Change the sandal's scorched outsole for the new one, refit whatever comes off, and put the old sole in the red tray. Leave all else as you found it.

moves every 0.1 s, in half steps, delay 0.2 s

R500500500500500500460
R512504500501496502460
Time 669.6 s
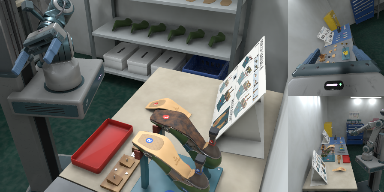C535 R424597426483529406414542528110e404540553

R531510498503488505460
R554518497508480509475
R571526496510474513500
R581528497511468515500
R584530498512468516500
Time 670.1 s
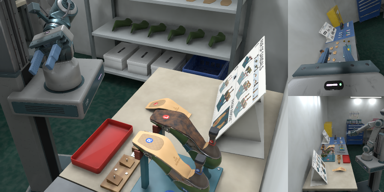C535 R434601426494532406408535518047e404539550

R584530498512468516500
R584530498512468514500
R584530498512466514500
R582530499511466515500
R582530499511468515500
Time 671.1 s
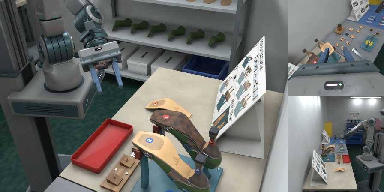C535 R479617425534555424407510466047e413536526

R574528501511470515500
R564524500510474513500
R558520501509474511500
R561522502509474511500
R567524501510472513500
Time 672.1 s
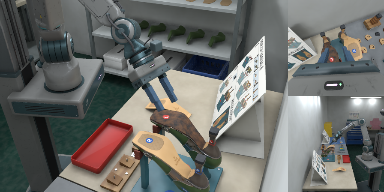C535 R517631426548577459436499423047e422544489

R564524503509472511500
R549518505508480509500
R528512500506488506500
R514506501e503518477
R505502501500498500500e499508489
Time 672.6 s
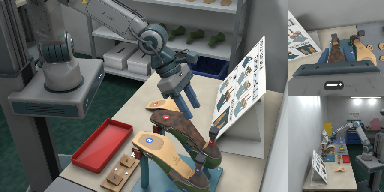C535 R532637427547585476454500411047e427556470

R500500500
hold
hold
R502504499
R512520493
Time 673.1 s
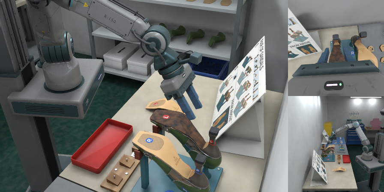C535 R532637427547585476455500411047e427557468

R524540486499498498500
R536560482
R537568481
R536562482
R531552485
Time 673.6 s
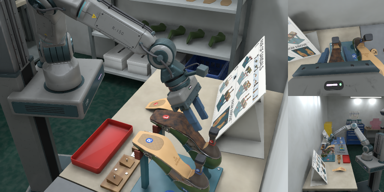C535 R539648423548584476455500410047e435564463

R522538490
R513524495
R505512497
hold
hold
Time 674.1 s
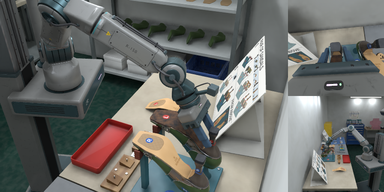C535 R544658420548584476455500411047e441570459

hold
R500498500500500500460
R500500500500500500460
R500500500500500500460
R499500503500500500478
hold
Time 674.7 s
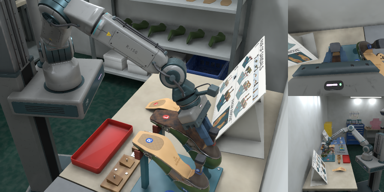C535 R544658420548584476455500411022e441570459

hold
R500498500
R500494500
R500492500
R500488500
R501486502
R501482502
R498492501
R498496501
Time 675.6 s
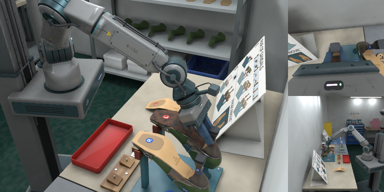C535 R544656420548584476455500411022e441569460

R498496501
hold
hold
hold
R499474498
R496444500
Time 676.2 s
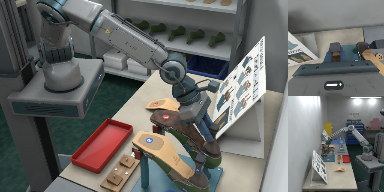C535 R544655421548584476455500411022e440569460

R486414503
R475402505
R457404509e440462520
R437416515e422466517
R415440521e406472512
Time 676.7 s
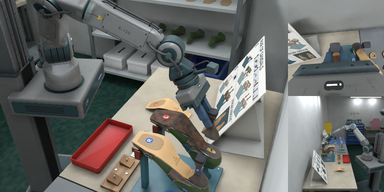C535 R540636421548584476455500411022e431561464

R401464524e394478512
R393482526e390484512
R391494527e386498510
R391502527e386504514
R393510526e389512515
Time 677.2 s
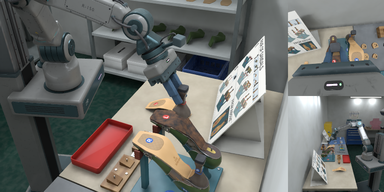C535 R516625427548584476455500411022e403555468

R397526526502500499500e395518514
R404546525e409516517
R421570519e438510517
R441588517
R461602513
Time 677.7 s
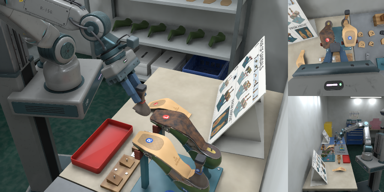C535 R489632434548584476455500411022e379558473

R474608508
R482610505
R485608506
R486592508501500502500e565498477
R490576506e507542443
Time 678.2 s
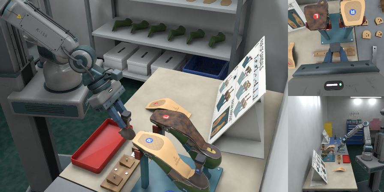C535 R480660436548584476455500411022e390555472

R493560499500500500500e474564434
R499538498e475552452
R503518501
R501506502
hold
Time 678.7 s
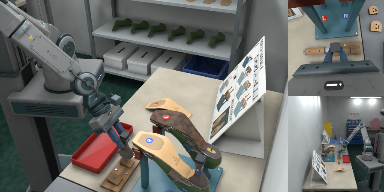C535 R479676437548585477455500410022e388566460

hold
hold
hold
hold
R502512495499500498500
R502524492498502497500
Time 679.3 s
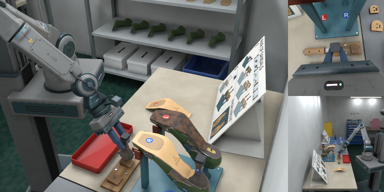C535 R479677437548585476455500411022e388566460

R501526493
R501520497
R500518500
R500516500
R500510500
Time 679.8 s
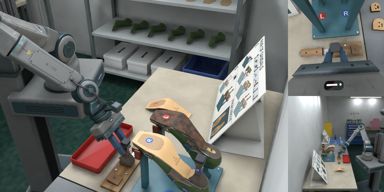C535 R479682435549584475455500411022e384576453

hold
hold
R500500500500500500523
hold
hold
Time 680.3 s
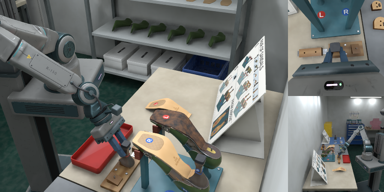C535 R479684435549584475455500411024e384577452

hold
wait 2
R500472500500500500540
R500446500501498502500e524424555
R501436502503498505500e541408571
R502436499502498508500e540420570
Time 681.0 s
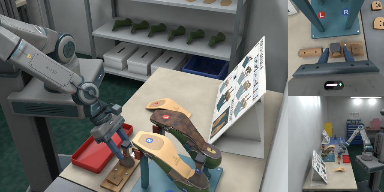C535 R479680435549584475455500411075e386570457

R505436497502498508500e509452548
R508428498503498510500e468492521
R511410499507498512500e450514505
R523400501509496516500
R543404499509494520500
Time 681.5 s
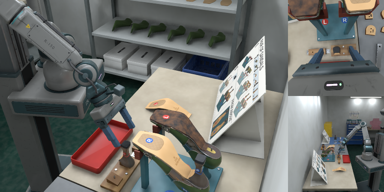C535 R480662435543588478456499410085e385560468

R565420497509494520500
R585440495509496520500
R597458496509496520500
R605472495508496518500
R598490495506496515500
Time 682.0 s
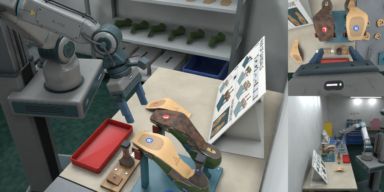C535 R496640435528595488461500408085e401562461

R580512496504496511500
R554526497502498508500
R524528498500500504500
R506520499
hold
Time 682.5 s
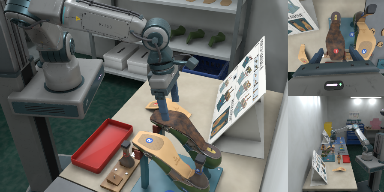C535 R517641434517598494464500407085e422569454

hold
hold
hold
hold
hold
hold
